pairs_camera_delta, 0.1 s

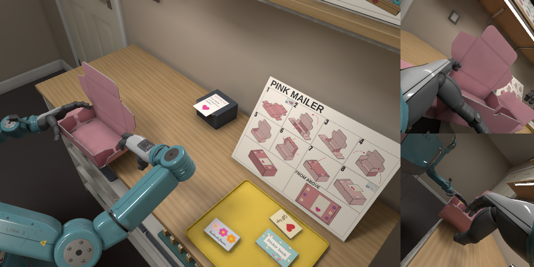R -201 69 904, -37 36 86, -63 -78 5, 61, tips 15 9 124, 21 85 125, 4 85 126. L -442 -36 1083, 90 37 -24, -44 74 -51, 96, tips 15 36 107, 21 -130 107, 4 -131 108. Base. Camera 1630, 0 -70 -71

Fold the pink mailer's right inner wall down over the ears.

R: position x=-6 y=+19 z=+29 rotation rx=+4.5 ry=-3.6 rz=+3.5 grip=+1 thumb thumb_x=+0 thumb_y=+0 thumb_z=+0 index index_x=+0 index_y=+0 index_z=+0 middle middle_x=+0 middle_y=-1 middle_z=+0 | L: position x=+1 y=+3 z=+5 rotation rx=-1.6 ry=-0.2 rz=+0.6 thumb thumb_x=+0 thumb_y=+0 thumb_z=-1 index index_x=+0 index_y=+0 index_z=+0 middle middle_x=-8 middle_y=+2 middle_z=+0
